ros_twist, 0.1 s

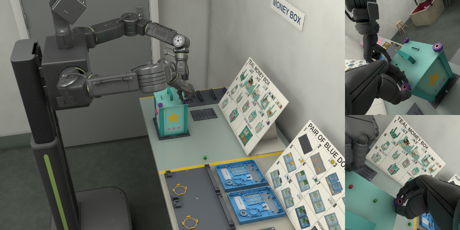R 532 -74 187, 0 0 -100, 99 -12 0, 12, tips 10 27 104, 20 52 105, 5 50 104, -8 35 48, -18 34 43. L 531 67 188, 0 0 -100, 22 97 0, 13, tips 13 -26 104, 20 -52 105, 5 -52 105, -8 -34 48, -18 -34 43. Base. Camera 198 -1426 1092, 16 80 -58, 98 -21 -2

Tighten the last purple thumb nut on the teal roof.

right_twist: {linear: {x: -0.003, y: -0.003, z: 0.006}, angular: {x: 0.01, y: 0.00, z: 0.19}}
right_gripper: {position: 0.000}
right_thumb: {thumb_x: -0.025, thumb_y: -0.060, thumb_z: 0.015}
right_index: {index_x: 0.005, index_y: 0.025, index_z: 0.005}
right_middle: {middle_x: 0.000, middle_y: 0.015, middle_z: 0.005}
right_ring: {ring_x: 0.000, ring_y: 0.000, ring_z: 0.000}
right_little: {little_x: 0.000, little_y: -0.009, little_z: 0.000}
left_twist: {linear: {x: 0.000, y: 0.002, z: 0.007}, angular: {x: -0.01, y: 0.02, z: 0.16}}
left_gripper: {position: 0.000}
left_thumb: {thumb_x: 0.000, thumb_y: 0.055, thumb_z: 0.015}
left_index: {index_x: 0.005, index_y: -0.020, index_z: 0.005}
left_middle: {middle_x: 0.000, middle_y: -0.030, middle_z: 0.010}
left_ring: {ring_x: 0.011, ring_y: 0.010, ring_z: 0.005}
left_little: {little_x: 0.004, little_y: 0.010, little_z: 0.011}
cmd_vel: {linear: {x: 0.000, y: 0.000}, angular: {z: 0.00}}
